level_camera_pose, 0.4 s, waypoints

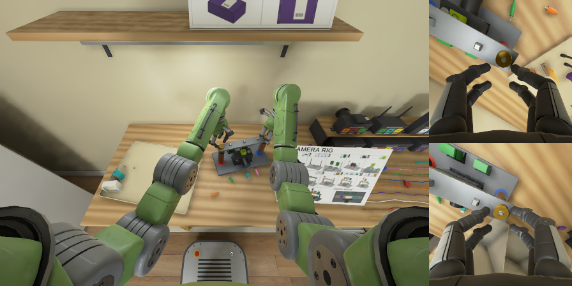R 276 593 493, 1 100 -1, 76 0 65, 35, tips 19 -25 147, 18 25 147, -18 25 147, -18 -25 147. L 17 593 471, 2 100 -1, -76 1 -65, 34, tips 18 25 147, 18 -25 147, -18 -25 147, -18 25 146. Base. Head 0 52. Camera 1610, 0 79 61, 100 0 0
R569648373501600499576500565035t500500500i500500500m500500500r500500500 L504648368502600499424501435034t500500500i500500500m500500500r500500500 B500500500 E500500

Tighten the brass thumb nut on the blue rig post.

R569649373501600499576500565035t499501500i500501501 L504648366502600500451501413035
